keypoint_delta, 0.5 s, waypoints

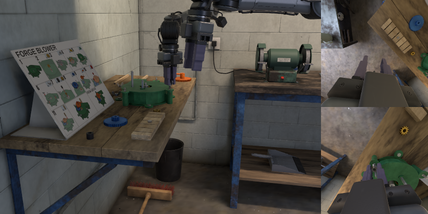R 38 272 1274, 0 100 0, -84 0 -55, 17. L 92 145 898, -11 99 -5, -38 0 92, 39. Base. Camera 1217, 0 29 96, 100 0 0

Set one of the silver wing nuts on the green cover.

R500511501485500490513500509 L500500500 B500500500
